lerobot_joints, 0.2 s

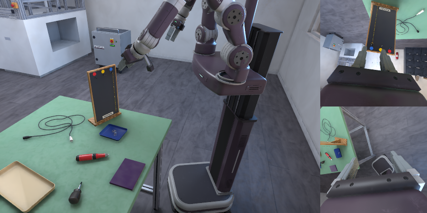R joints 72 -5 8 138 41 40 110, 228 -392 372, 43 5 -90, -49 -83 -28, 94. L joints -4 22 11 112 -87 -31 50, 521 42 350, 47 -55 -69, 77 64 1, 40. Torso joints 876. Base. Camera 490 962 693, -13 -84 -53, -99 13 4
{"right_j1.pos": 71.6, "right_j2.pos": -4.9, "right_j3.pos": 8.0, "right_j4.pos": 138.5, "right_j5.pos": 41.1, "right_j6.pos": 40.3, "right_j7.pos": 109.8, "right_grip.pos": 100, "left_j1.pos": -3.7, "left_j2.pos": 22.4, "left_j3.pos": 11.1, "left_j4.pos": 112.4, "left_j5.pos": -86.8, "left_j6.pos": -31.4, "left_j7.pos": 50.1, "left_grip.pos": 42, "t1.pos": 876.1, "forward.pos": 0.0, "left.pos": 0.0, "turn_left.pos": 0.0}

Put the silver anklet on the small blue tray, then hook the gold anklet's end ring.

{"right_j1.pos": 71.6, "right_j2.pos": -4.9, "right_j3.pos": 8.0, "right_j4.pos": 138.5, "right_j5.pos": 41.1, "right_j6.pos": 40.3, "right_j7.pos": 109.8, "right_grip.pos": 100, "left_j1.pos": -3.3, "left_j2.pos": 22.0, "left_j3.pos": 9.1, "left_j4.pos": 113.6, "left_j5.pos": -92.7, "left_j6.pos": -30.3, "left_j7.pos": 55.6, "left_grip.pos": 42, "t1.pos": 876.1, "forward.pos": 0.1, "left.pos": 0.0, "turn_left.pos": 0.0}
